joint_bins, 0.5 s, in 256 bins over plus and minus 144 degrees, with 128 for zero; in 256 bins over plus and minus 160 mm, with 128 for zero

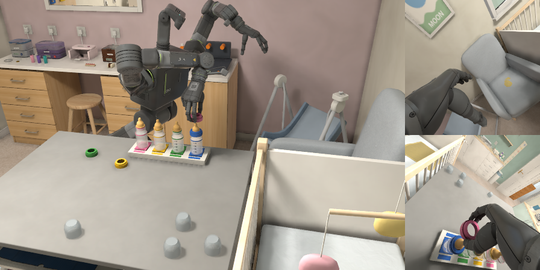R joints 146 39 -122 115 101 -108 141, 429 -264 219, 0 0 -100, 15 -99 0, 46, tips 15 16 124, 24 77 125, 6 78 125, -10 42 56, -22 41 51. L joints 19 129 27 126 102 -67 63, 401 288 346, 17 4 -98, -96 -20 -17, 96, tips 15 12 123, 21 -106 124, 4 -106 125, -13 -107 122, -28 -104 102. Torso joints 186. Base. Camera 1201 -1350 848, -50 73 -47, 83 56 -2

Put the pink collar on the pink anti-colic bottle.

128 128 128 128 128 128 128 85 129 129 128 128 128 128 128 128 128 128 129 127 128 129 127 128 128 128 128 128 128 128 255 128 128 128 128 128 128 128 128 128 128 128 128 128 128 128 128 121 139 121
